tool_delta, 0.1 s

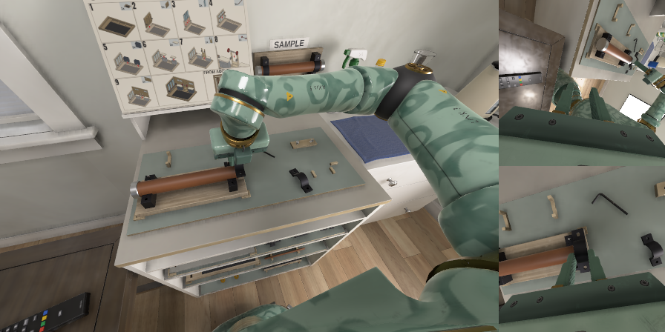R -28 335 308, -8 94 32, 97 1 22, 23. L -416 260 111, 58 79 21, 74 -62 27, 30. Base. Head -20 49. Camera 445, 0 76 65, 100 0 0

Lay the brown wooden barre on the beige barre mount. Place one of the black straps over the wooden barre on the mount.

R499496501500500500477 L500500500500500500500 B500500500
